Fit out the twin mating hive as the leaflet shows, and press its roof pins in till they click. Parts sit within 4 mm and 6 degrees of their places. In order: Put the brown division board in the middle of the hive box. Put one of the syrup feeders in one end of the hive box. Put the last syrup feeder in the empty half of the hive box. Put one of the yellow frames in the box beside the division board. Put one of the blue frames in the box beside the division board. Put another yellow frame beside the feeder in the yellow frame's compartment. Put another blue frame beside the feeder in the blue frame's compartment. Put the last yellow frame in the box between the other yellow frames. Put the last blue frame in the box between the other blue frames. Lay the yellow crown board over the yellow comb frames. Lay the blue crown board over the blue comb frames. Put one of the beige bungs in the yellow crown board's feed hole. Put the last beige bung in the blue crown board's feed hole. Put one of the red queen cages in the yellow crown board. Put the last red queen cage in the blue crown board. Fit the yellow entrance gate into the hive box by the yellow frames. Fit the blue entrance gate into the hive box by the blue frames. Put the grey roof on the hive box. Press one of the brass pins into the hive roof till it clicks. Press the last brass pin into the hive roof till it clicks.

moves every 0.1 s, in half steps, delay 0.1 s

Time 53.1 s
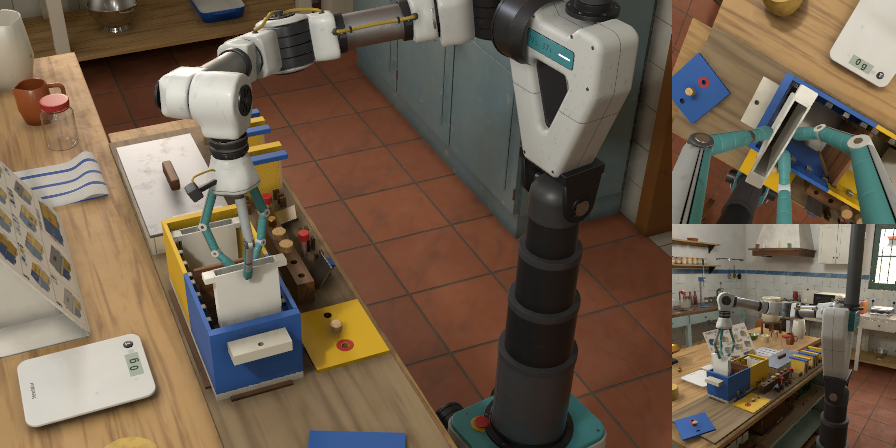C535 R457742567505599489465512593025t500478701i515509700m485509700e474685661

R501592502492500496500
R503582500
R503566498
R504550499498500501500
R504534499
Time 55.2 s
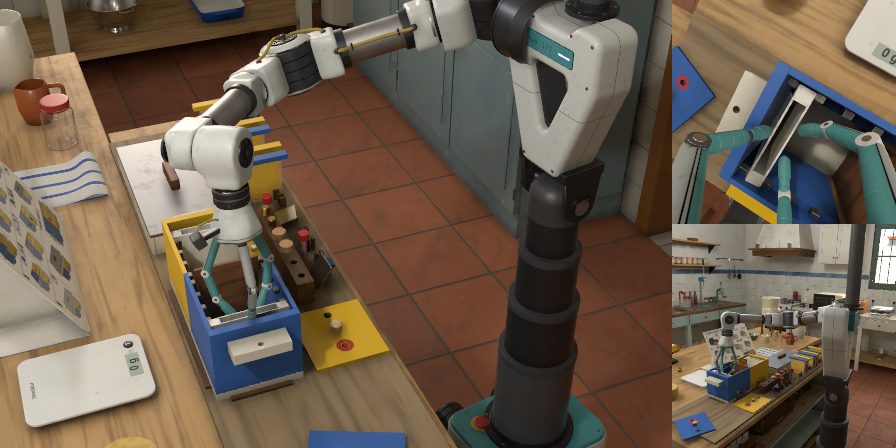C535 R457763568506599485466516592038t500476701i523513700m477514700e476696665

hold
hold
hold
Rt500496500
Rt500500498i497499499m502498499
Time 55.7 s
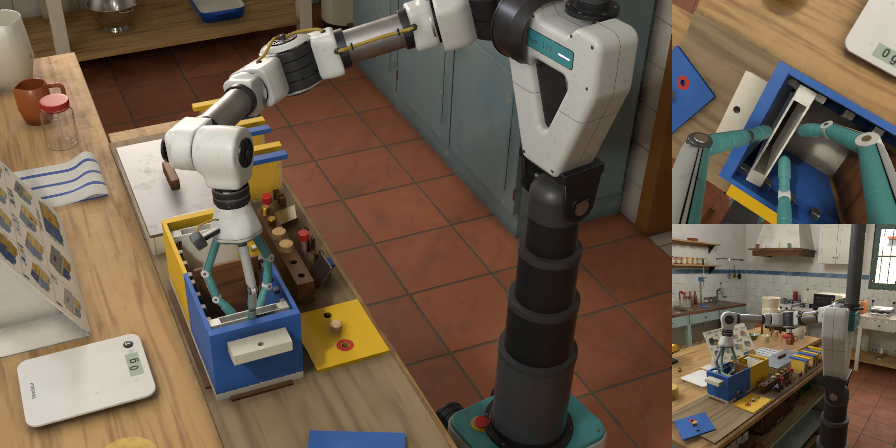C535 R457763568506599485466517592038t500477701i523513700m477514700e476696664

R503488498t500497498i499500499m501499499
R503472498
R503454500i501500500
R504440502t500496500
R503440523t500500501
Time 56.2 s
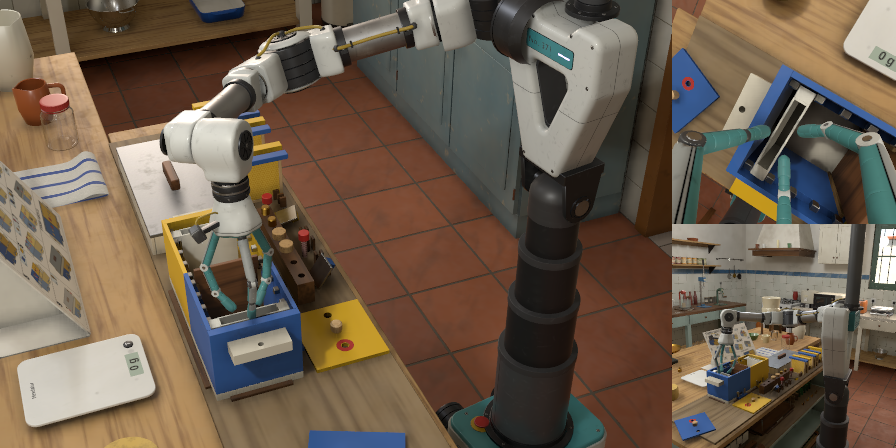C535 R457757568506599485466516592038t500474699i522513699m478513699e475693664

R499446551503500500500
R495466592
R494484628506500501500
R492498652506500501500
R492502662506500501500
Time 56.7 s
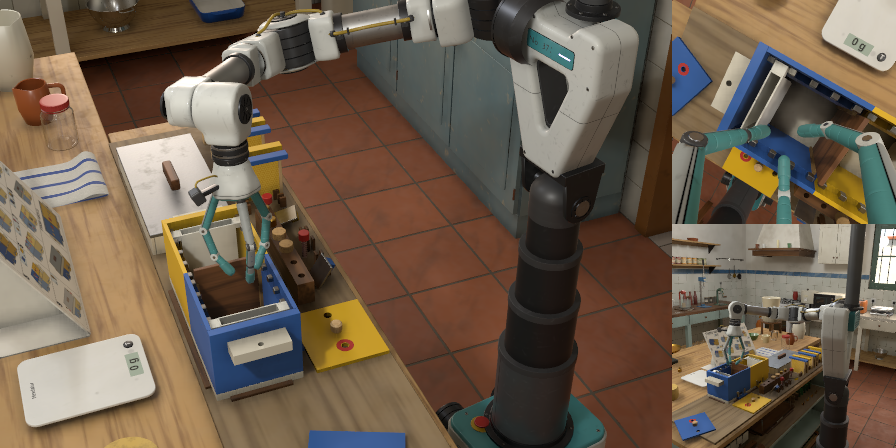C535 R456751587505599487466514593038t500474700i522513699m478513699e475690682

R492504662506500501500
R494504660506500501500
R494504660506500501500
R493504659506500501500
R491508660507500502500
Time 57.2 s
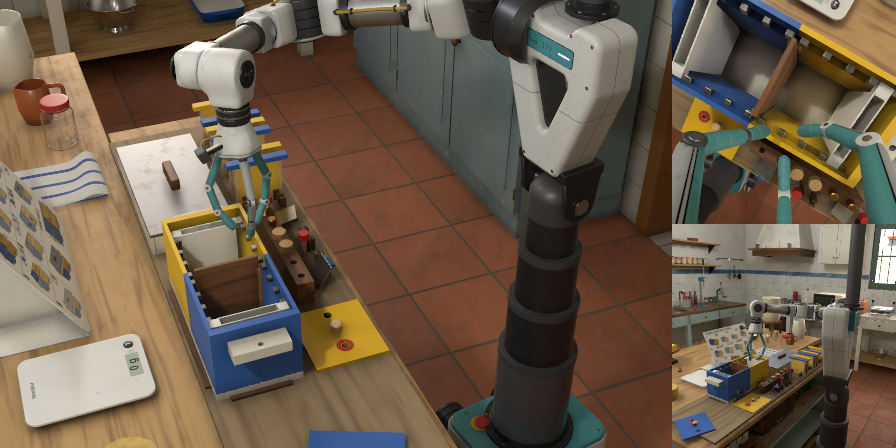C535 R453752623504599490466511593038t500474700i522513699m478513699e482688712

R491510660
R494512660506500501500
R494512660506500501500
R493516659507500502500
R491516660507500502500
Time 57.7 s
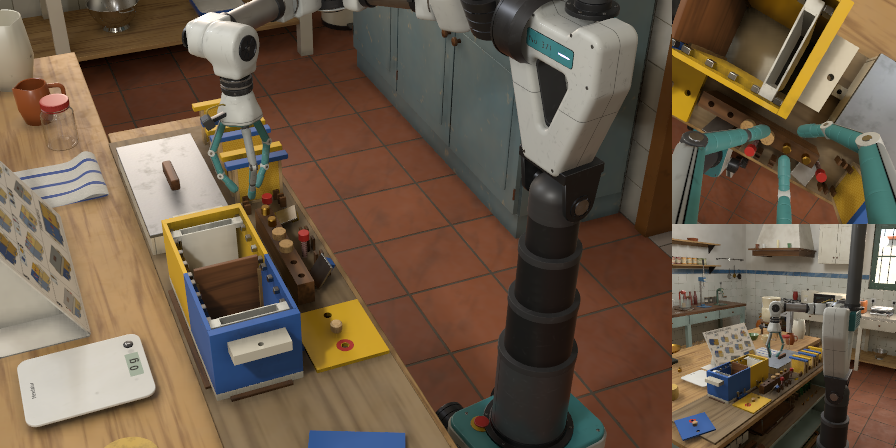C535 R451755657503600494466507594038t500474700i522513699m478513699e497682737

R493520659506498501500
R491520660506500501500
R493524659506500501500
R492524657507500502500
R492526652
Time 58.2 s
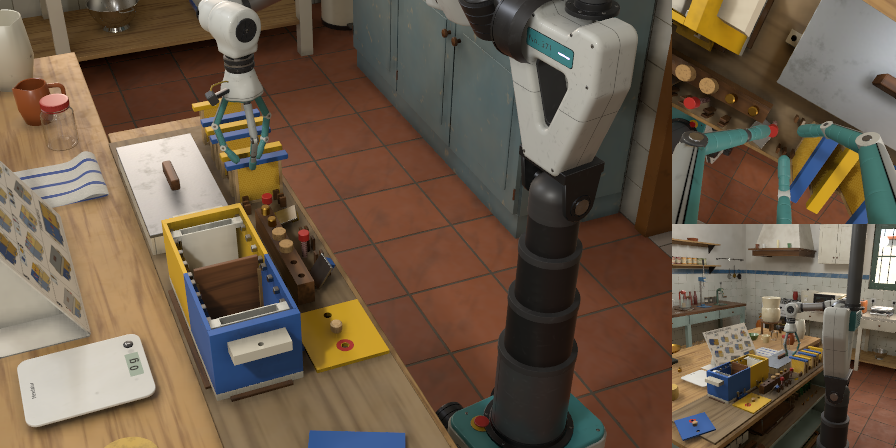C535 R449761692502600497465503594038t500474700i522513699m478513699e514674752

R493524639504500502500
R495518612504500502500
R498512580
R500506543
R501502517
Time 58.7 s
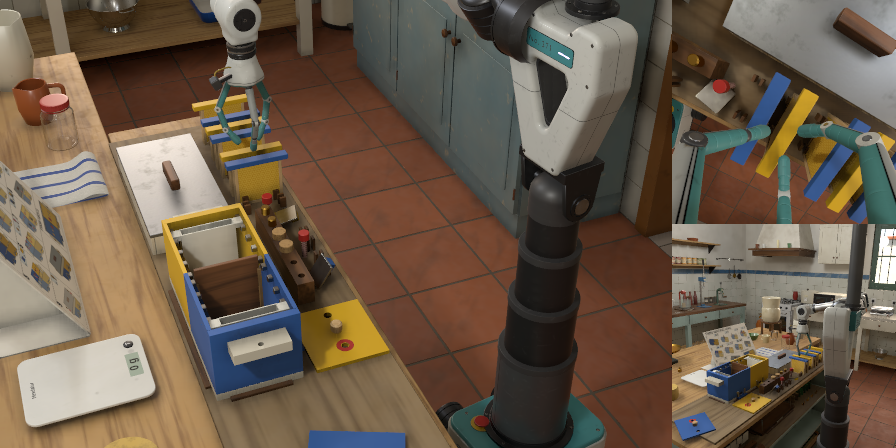C535 R447765715501600500465501594038t500474700i522513699m478513699e522668757

hold
hold
hold
R503508498
R503522498501498502500
R503532498
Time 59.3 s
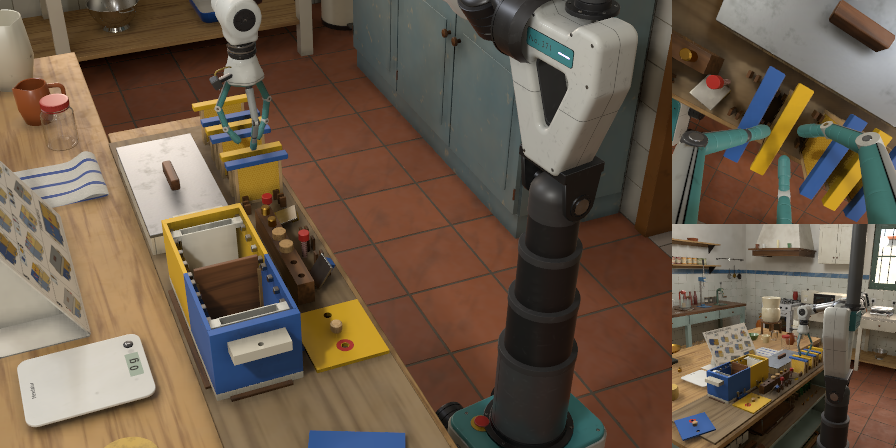C535 R447767716501600500465500594038t500474700i522513699m478513699e522668757

R502532499
R502520499
hold
R503500498
hold
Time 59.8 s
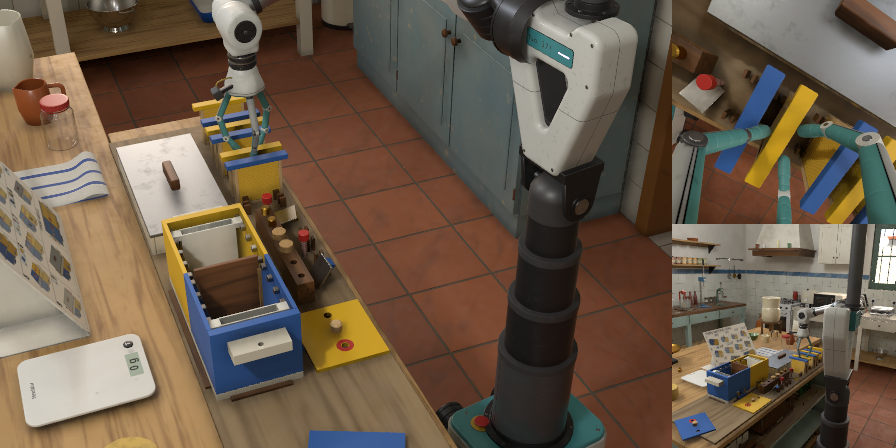C535 R447771716500600500464500593038t500474700i522513699m478513699e521669756

hold
Rt500505500i496498501m504498501
hold
Rt500505500i496498500m504498500
Rt500505500i495497500m504497500
Rt500505500i494496499m505495499
Rt500506499i494495498m505495498
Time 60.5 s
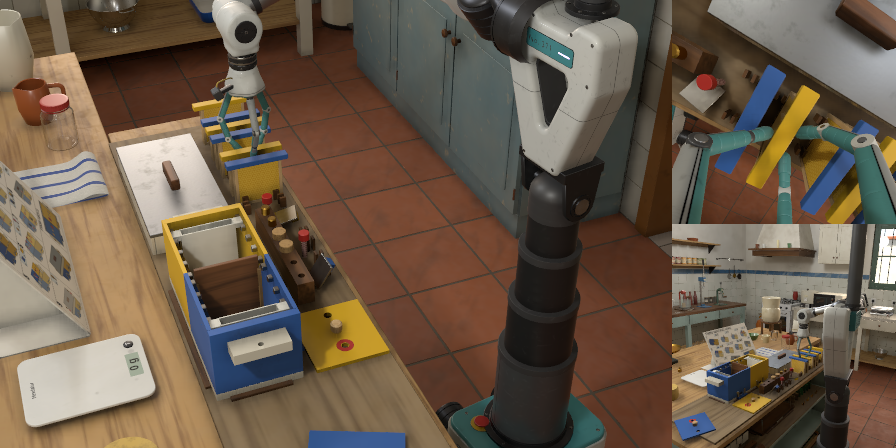C535 R447771716500600500464500593028t500479700i517511700m483511700e521669756

Rt500508498i495494498m505494498
Ri496493498m504493498
Ri497493498
Ri498493498m503492498
hold
hold
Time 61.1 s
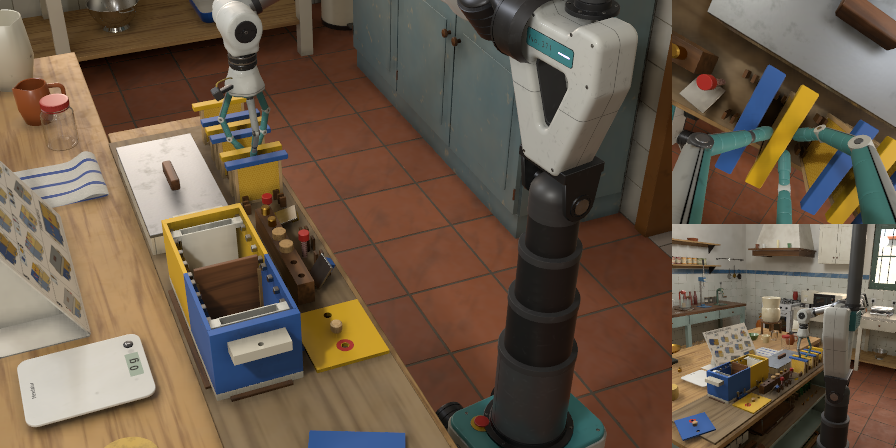C535 R447771716500600500464500593025t500478701i514509699m485509699e521669756

R503482500
R503464500
R502430499
R503400498
R503370498e517488509
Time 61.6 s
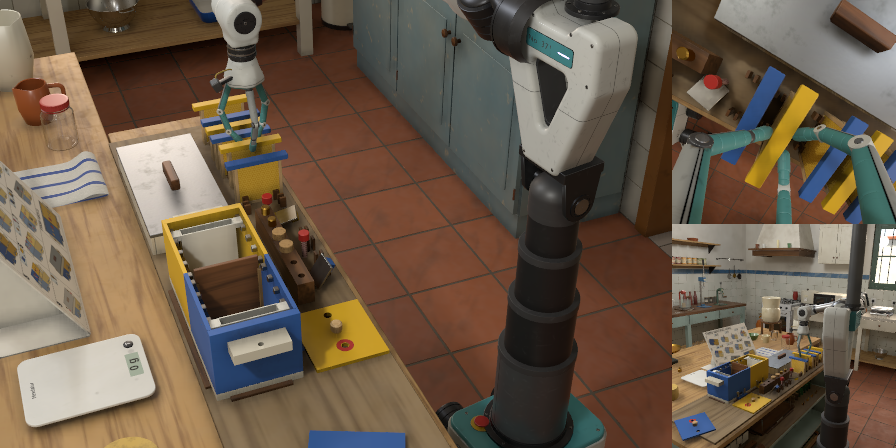C535 R447762716500600500464500593024t500478701i514509699m485509699e523667757

R504356499e516492508
R504366499
R503386498
R499410488
R493426470
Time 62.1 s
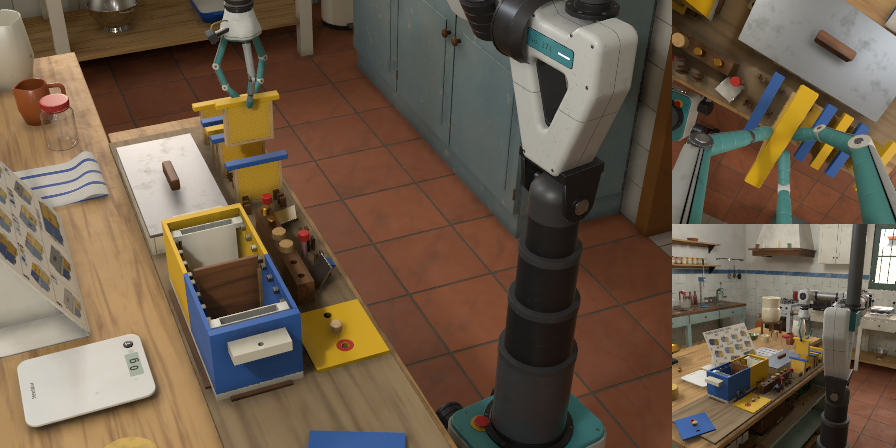C535 R446736715500600500464500593024t500478701i514509699m485508699e525666758

R482444433499500498500
R470458397
R464474367497500500500
R464484351
R471490343497500500500e401538417
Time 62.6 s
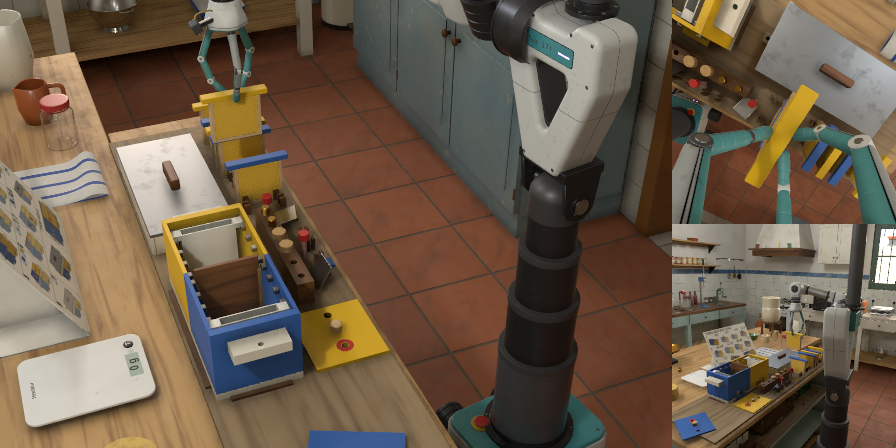C535 R440728694501600499464501593024t500478701i514509699m485508699e509674748

R476494343e407532410
R480494342497500500500
R487494341
R497494341497500500500
R503494342496500501500
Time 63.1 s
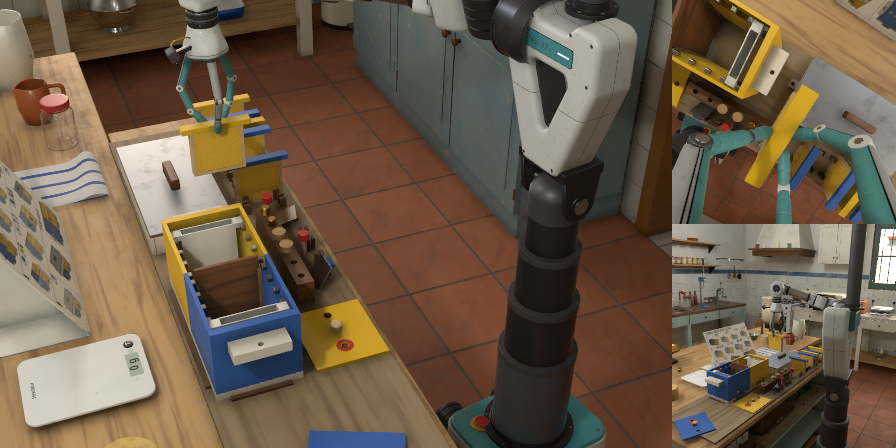C535 R436727660502600497464503593024t500478701i514509699m485508699e489680727

R507496341
R513498342496500501500e448498399
R520502341e453494395
R525508345497500500500e461494399
R529514357
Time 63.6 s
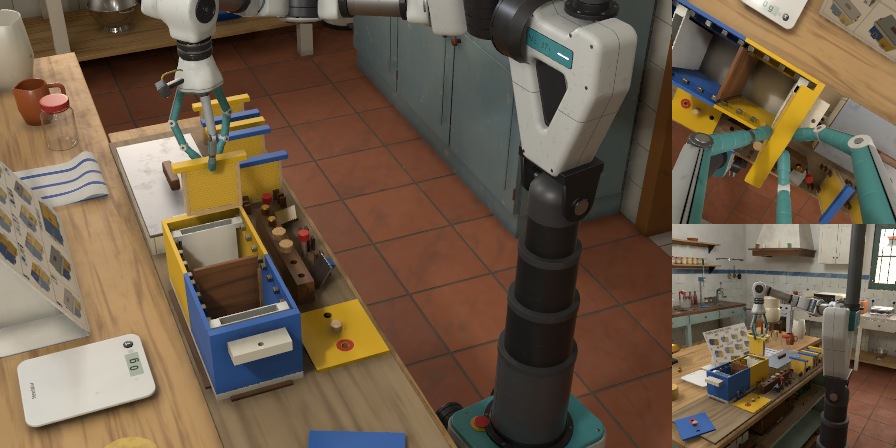C535 R438728626502600495464505593024t500478701i514509699m485508699e478680704

R530516374497500500500
R526514405
R520510437496500501500
R511504469
hold
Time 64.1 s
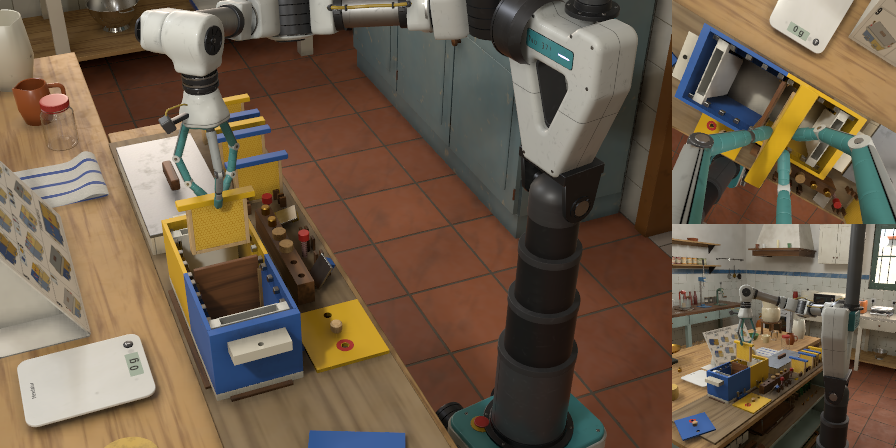C535 R442731607502600494464507593024t500478701i514509699m485508699e474682690

hold
hold
R504510499499500498500
R503526500496500498500
R503550500492500496500
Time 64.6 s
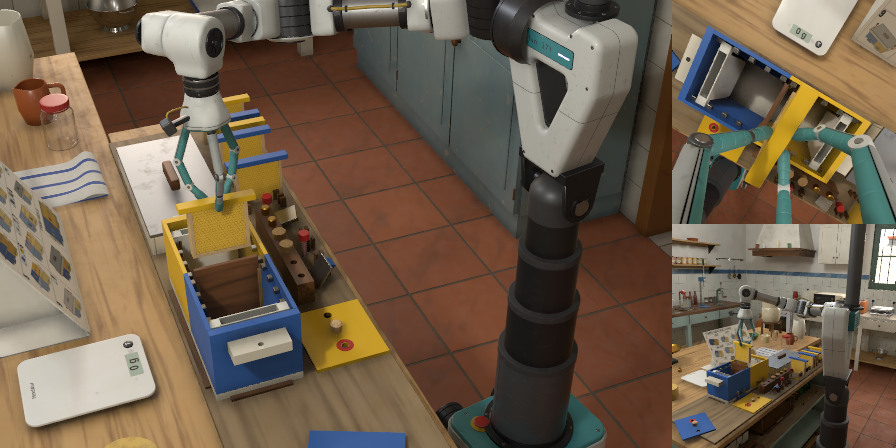C535 R442733606503600493464508593024t500478701i514509699m485508699e475683691

R501570502489500496500
R502588503486500495500
R502596503489500496500
R502592503
R503580500
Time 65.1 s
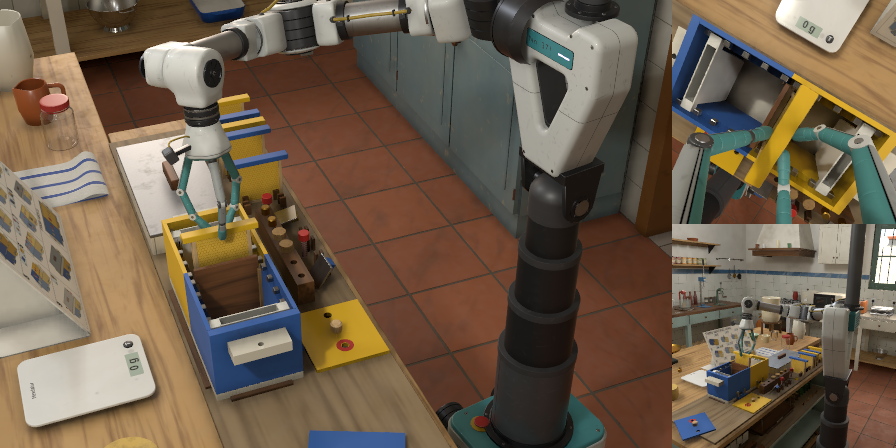C535 R442751607506599485465516592024t500478701i514509699m485508699e477692696

R503564498498500501500
R503548498
R504534499
R503526500
hold
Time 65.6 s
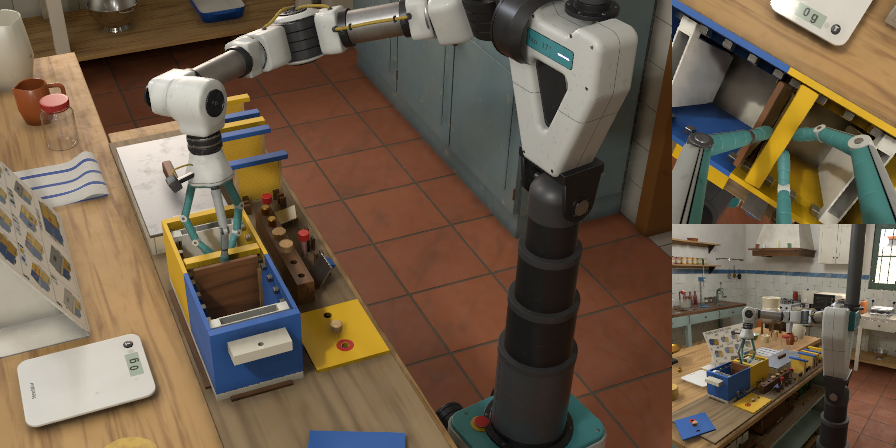C535 R442763607506599485465516592024t500478701i514509699m485508699e479697697

hold
hold
R504498499
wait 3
Rt500496500i503502499m497502499
hold
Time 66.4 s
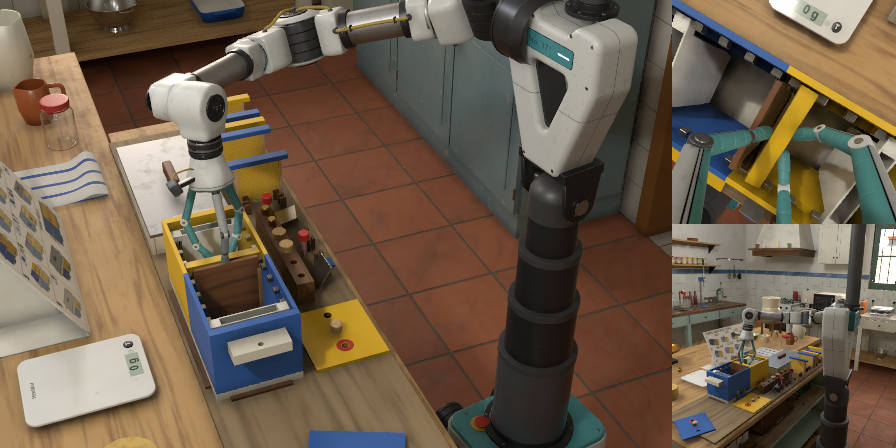C535 R442764607506599485465516592026t500477701i515509699m485509699e479697697

Rt500496500
Ri505502500m495502500
Rt500497500i506503501m494503501
Ri506503501m494503501
Rt500497501
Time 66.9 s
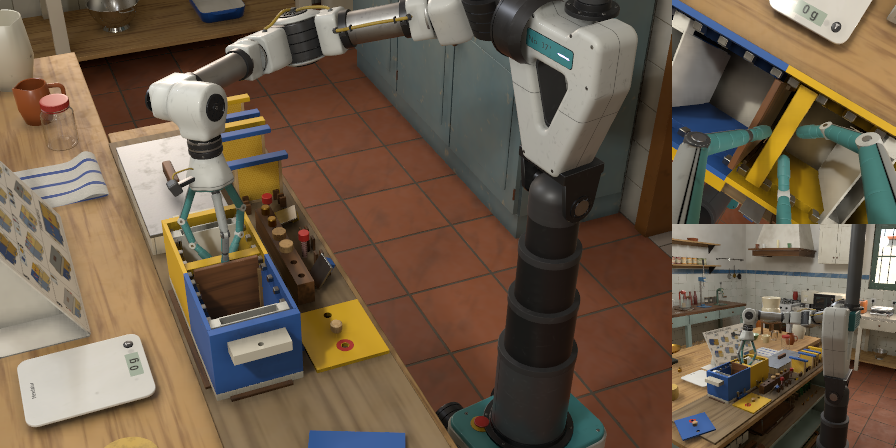C535 R442764607506599485465517592038t500476700i522513699m477513699e479697697

hold
Rt500499501
Rt500499501
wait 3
R503486498t500498498i498499500m502499500
R504470499t500497498
R503450500t500497498
R504438505
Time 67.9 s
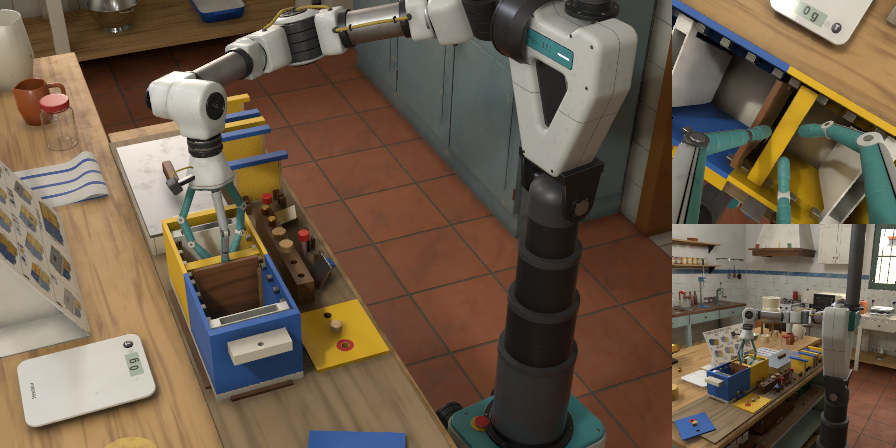C535 R442761607506599485465517592038t500475699i522513699m477513699e478696697

R505440526t500500501
R507452552503500500500t500501501
R510470593506500501500
R513486623507500502500
R515498645507500502500
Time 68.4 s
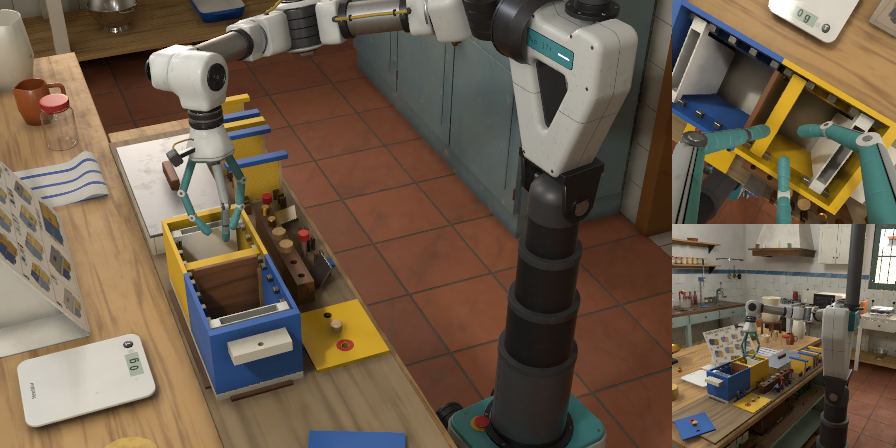C535 R443751617505599486465515592038t500474700i522513699m478513699e481691708

R516504653507500502500
R518508655507500502500
R518510652508502501500
R518512652508502501500
R517516651508500501500
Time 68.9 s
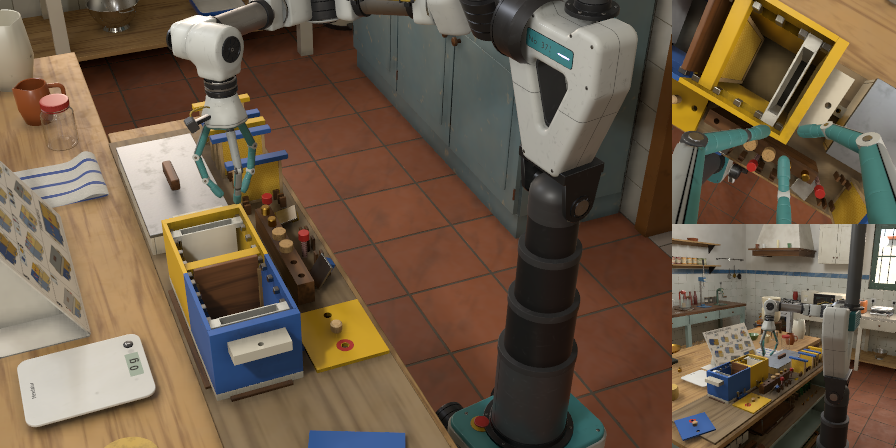C535 R446753650503600491465510593038t500474700i522513699m478513699e494686733

R515520652507500502500
R517526651507500502500
R517530651508502504500
R517532648508502504500
R516532636507500502500
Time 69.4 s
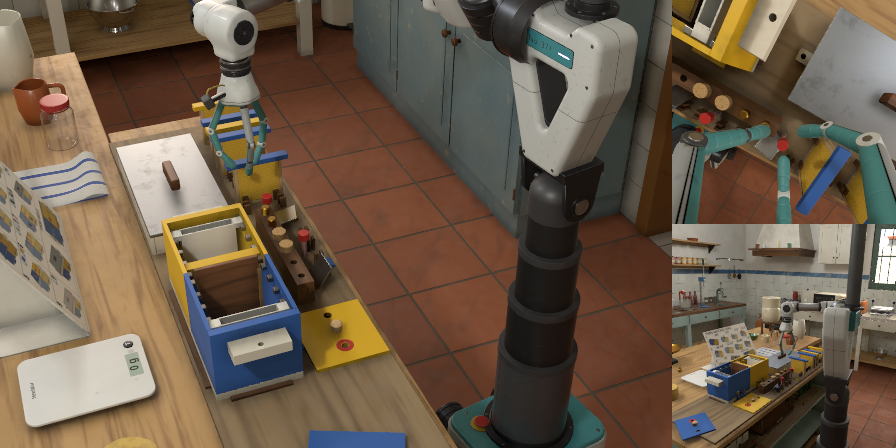C535 R449759683501600496465504594038t500474700i522513699m478513699e512676751

R515530622507500502500
R510524593
R507516562
R506508531503500500500
R504502512
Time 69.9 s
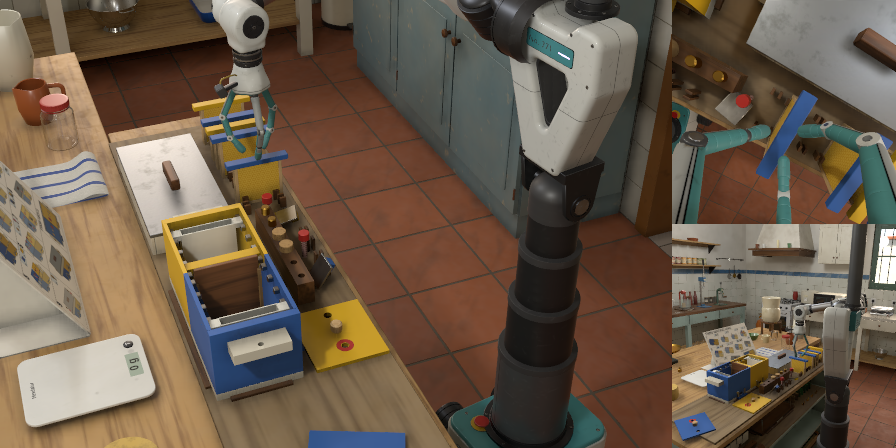C535 R451765705500600499465501594038t500474700i522513699m478513699e521669756

hold
hold
hold
R502508499
R500522497500498503500
R500532497
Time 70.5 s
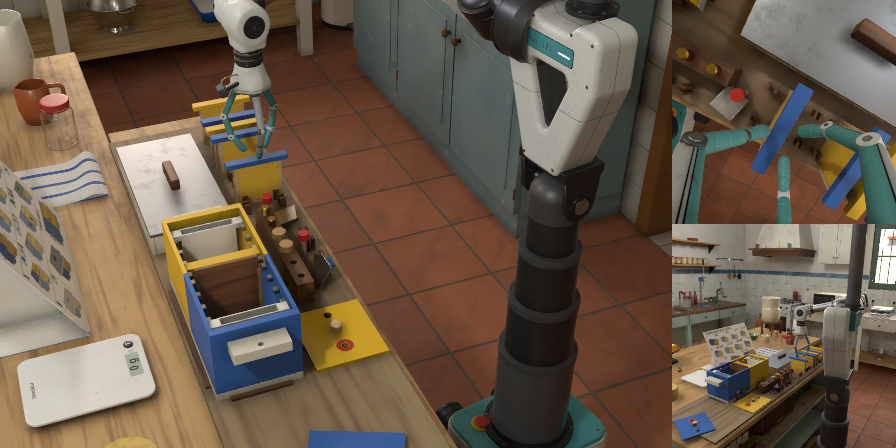C535 R451766706500600500465500594038t500474700i522513699m478513699e520669756

R502530499
R504520499
hold
hold
hold
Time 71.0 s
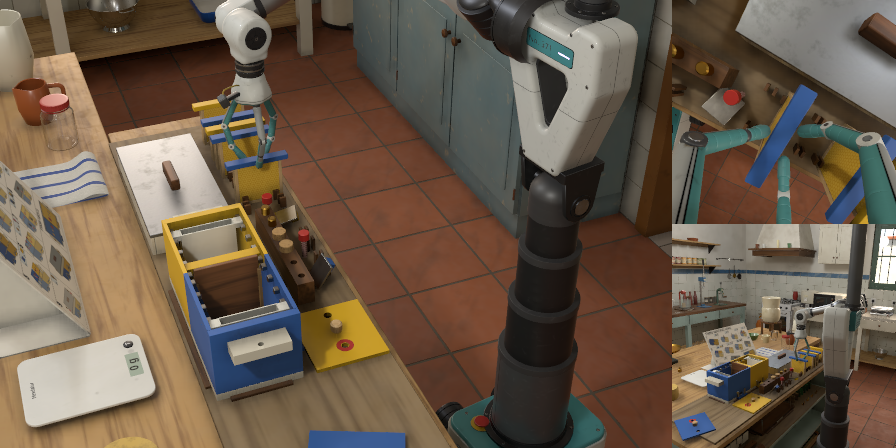C535 R450771706499600500465499594038t500474700i522513699m478513699e520670756

Rt500504500i497498501m504498501
hold
Rt500504500i496498500m504498500
Rt500505500i496497500m504497499
Rm504497499
Rt500505500i496496500m505496499
Rt500506499i495495499m505496499
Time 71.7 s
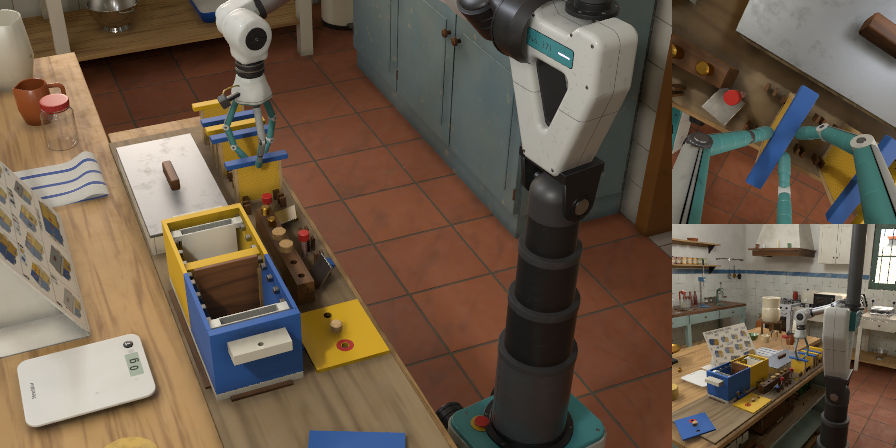C535 R450771706499600500465499594028t500479700i517511700m483511700e520670756

Rt500508498i495494498m505495499
Rm504494499
Ri497494498m503494499
Rm502493498
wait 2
R502482499
R502464499
